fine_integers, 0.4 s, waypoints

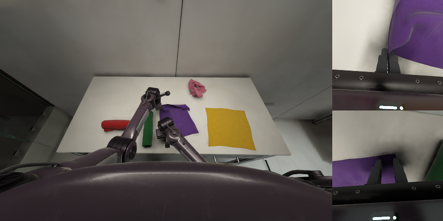R 369 2 902, 0 0 -100, -19 98 0, 22. L 605 49 916, 18 -13 -97, -95 -28 -14, 2. Base. Head 0 58. Camera 125 0 1642, 53 0 -85, 0 -100 0
36932,211,90182,-3003,31227,-13,2234,60473,4930,91600,-24843,18885,-3530,187,0,0,0,-2,10135

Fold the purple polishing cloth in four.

37031,227,89683,-2998,31223,-18,2234,60449,4920,91620,-24864,18882,-3521,0,22,12,0,-2,10123
